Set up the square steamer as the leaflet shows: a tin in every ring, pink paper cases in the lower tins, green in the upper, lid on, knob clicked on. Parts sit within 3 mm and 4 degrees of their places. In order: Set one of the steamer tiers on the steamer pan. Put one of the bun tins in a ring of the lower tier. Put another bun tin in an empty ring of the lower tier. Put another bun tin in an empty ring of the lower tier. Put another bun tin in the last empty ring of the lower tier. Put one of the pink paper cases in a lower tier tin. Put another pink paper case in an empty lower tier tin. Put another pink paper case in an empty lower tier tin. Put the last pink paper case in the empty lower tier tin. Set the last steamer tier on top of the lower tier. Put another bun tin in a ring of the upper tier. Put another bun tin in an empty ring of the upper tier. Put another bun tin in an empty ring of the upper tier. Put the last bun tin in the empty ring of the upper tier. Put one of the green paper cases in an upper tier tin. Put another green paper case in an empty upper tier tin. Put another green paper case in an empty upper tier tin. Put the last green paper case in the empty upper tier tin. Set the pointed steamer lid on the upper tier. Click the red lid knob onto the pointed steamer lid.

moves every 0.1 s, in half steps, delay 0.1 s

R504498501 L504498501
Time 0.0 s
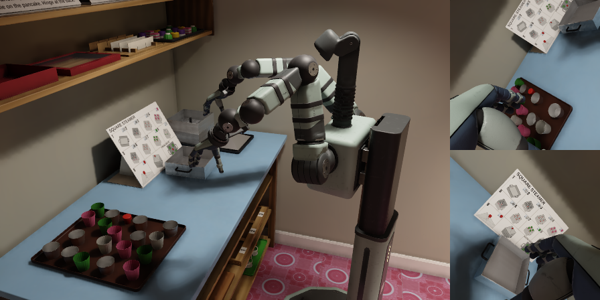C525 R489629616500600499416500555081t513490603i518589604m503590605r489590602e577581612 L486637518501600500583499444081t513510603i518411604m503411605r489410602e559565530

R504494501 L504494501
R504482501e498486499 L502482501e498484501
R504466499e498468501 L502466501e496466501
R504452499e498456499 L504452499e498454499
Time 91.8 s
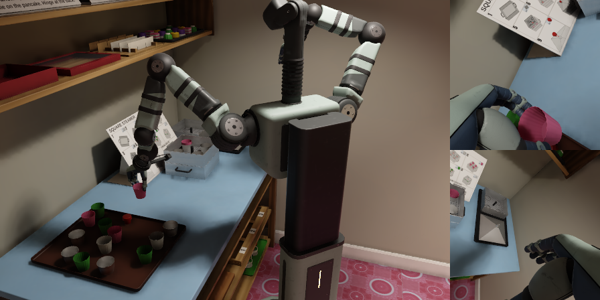C525 R564584643500600500458500591081t513490603i518589604m503590605r489590602e632552599 L419677563500600499572500430045t512490605i520433605m505433606r491465553e452564551

L543484602500510500500
L553486599500510500500r500500499
L563486593500510500500
L566486588502508501500t500497500m500502500
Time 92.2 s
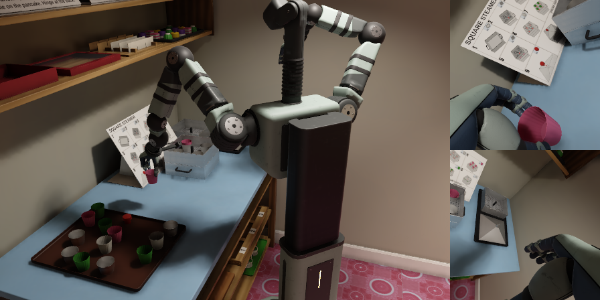C525 R564584644500600500458500591081t513490603i518589604m503590605r489590602e632552599 L429674587500600500566500425044t512490604i520433605m505433605r491465552e470561570

L573486586502508501500t500498500r500500501
L574486582500510500500
L575486580500510500500
L575488580500508500500r500501501e565496513
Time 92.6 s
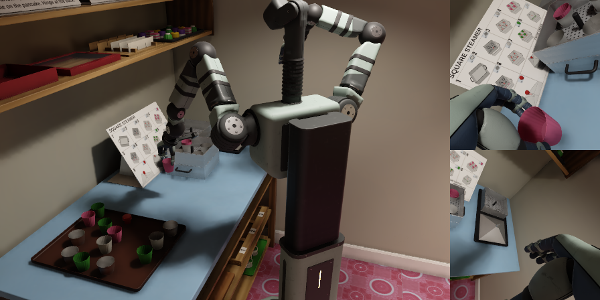C525 R564584644500600500458500591081t513490603i518589604m503590605r489590602e632552599 L442672603500600500561500421045t512490604i520433605m505433606r491465553e485561577

L574490584500508500500e535490495
L569488585502510501500t501498500i501500500e509490490
L561490591502510499500r500500501e494500498
L551492596501510498500e502514515
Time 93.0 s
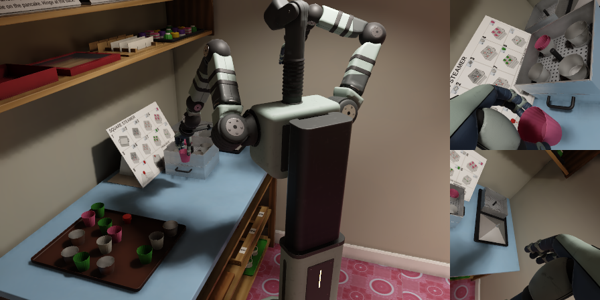C525 R564584644500600499458500591081t513490603i518589604m503590605r489590602e632552599 L457670621499600500556500417045t512490604i520433605m505433606r491466554e494559577

L541496601500510500500i499500500e497526524
L534498606500510500500e491534531
L530498606502510501500e494542534
L528498606502510501500
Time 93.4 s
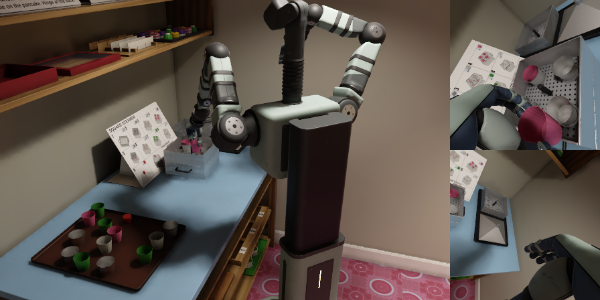C525 R564584644500600500458500591081t513490603i518589604m503590605r489590602e632552599 L466669643500600500550500413045t513490604i520432605m505433606r491466554e493563581

L530498604500510500500t499496500i500501500e499556539
L527500601500510500500m500503499r500500499e491562539
L522516583502508501500e493566538
L515530563502506501500t500497500
